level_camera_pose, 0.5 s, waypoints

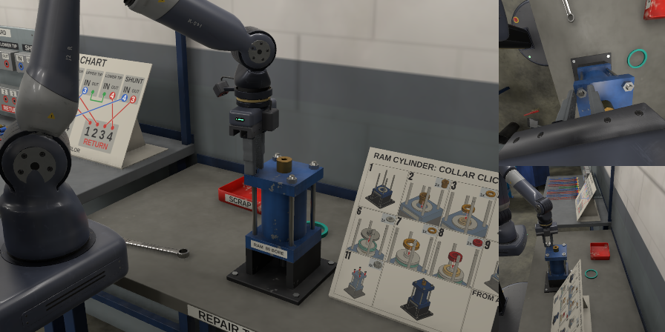R 3 419 1081, 0 100 0, 44 0 90, 25. Base. Camera 665, -1 36 93, 100 2 0
R501605520500600500544500590025 B500500500

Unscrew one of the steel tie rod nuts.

R501605520500600500600500505025
